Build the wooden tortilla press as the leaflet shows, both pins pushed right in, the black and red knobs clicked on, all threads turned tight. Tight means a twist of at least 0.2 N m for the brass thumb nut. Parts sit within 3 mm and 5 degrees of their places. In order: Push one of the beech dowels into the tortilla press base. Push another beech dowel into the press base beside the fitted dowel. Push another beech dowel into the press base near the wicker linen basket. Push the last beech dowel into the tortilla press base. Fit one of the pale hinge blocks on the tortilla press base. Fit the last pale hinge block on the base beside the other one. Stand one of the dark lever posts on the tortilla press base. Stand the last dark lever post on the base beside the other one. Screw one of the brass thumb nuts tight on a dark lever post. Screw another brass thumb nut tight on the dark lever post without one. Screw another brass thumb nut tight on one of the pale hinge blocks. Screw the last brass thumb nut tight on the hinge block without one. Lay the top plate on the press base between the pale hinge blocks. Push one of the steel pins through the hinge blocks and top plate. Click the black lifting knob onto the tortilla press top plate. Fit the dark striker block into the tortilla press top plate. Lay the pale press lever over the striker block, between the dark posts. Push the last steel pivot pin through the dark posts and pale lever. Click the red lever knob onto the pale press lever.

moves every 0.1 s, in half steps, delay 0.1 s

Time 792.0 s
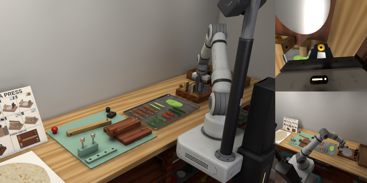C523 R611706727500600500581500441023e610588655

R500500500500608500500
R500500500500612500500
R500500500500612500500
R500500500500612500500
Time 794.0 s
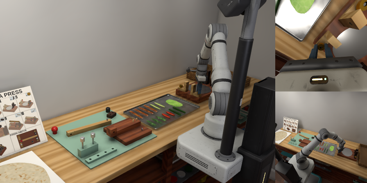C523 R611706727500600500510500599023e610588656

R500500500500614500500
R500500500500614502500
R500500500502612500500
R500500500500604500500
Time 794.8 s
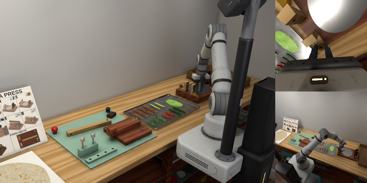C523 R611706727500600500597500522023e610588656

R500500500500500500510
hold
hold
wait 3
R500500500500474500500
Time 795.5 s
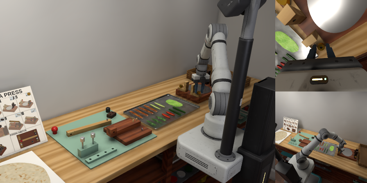C523 R611706727500600500597500522033e610588656

R500500500500430500500
R500498500500400500500
R500498500500390500500
R500500498500386500500
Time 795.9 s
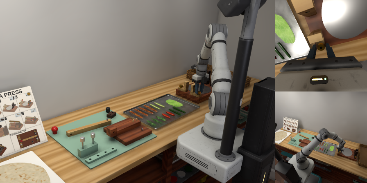C523 R611706727500600500579500562033e610588656

R500500498500386500500
R500500500500388500500
R500500500500388500500
R500500500500386500500
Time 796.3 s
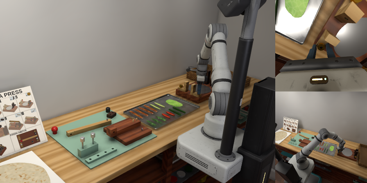C523 R611706727500600500506500600033e610588656

R500498500500386500500
R500498500500388500500
R502500500500388500500
R502500500500388500500
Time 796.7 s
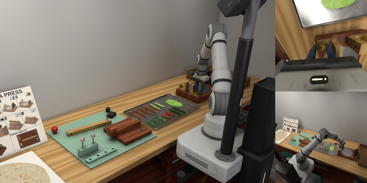C523 R611706727500600500429500570033e610588655

R500500500500388500500
R498500500500386500500
R500500500500386500500
R500500500500388498500
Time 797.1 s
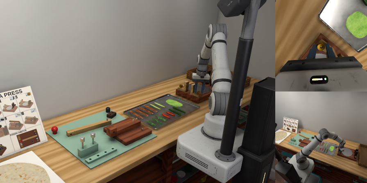C523 R611706727499600500400499493033e610588656

R500500500502388498500
R500500498500386500500
R502498500500388500500
R500498500500388500500
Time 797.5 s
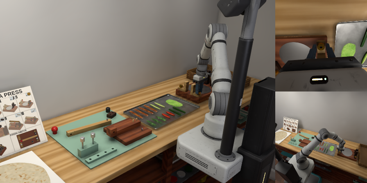C523 R611706727500600500439500421033e610588656

R500500500500386500500
R500500500500386500500
R500500500500388500500
R500500500500388500500
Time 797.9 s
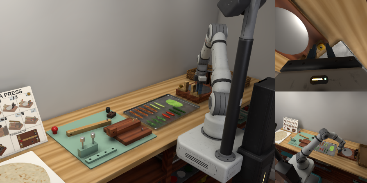C523 R611706727500600500519500402033e610588656

R500500500502388500500
R500500500502412500467
R500498498500458500500
hold
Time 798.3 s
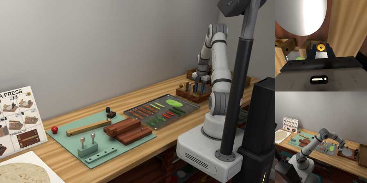C523 R611706727500600500582500443033e610588656

R500500500500498500500
hold
hold
R500500500500526500500
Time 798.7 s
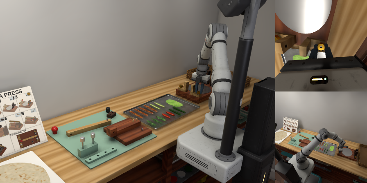C523 R611706727500600500585500447023e610588656

R500500500500572500500
R500500500500602500500
R500500500500612500500
R500500500500612500500
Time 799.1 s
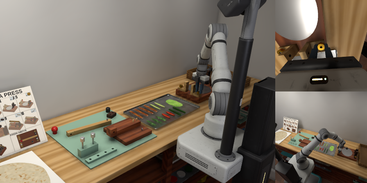C523 R611706727500600500553500415023e610588655

R500500500500612500500
R500500500500614500500
R500500500500614500500
R500500500500612502500
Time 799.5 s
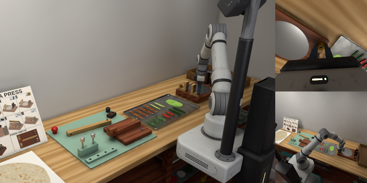C523 R611706727500600500472500404023e610588656

R500500500500612502500
R500500500500614500500
R500500500500614500500
R500500500500612502500
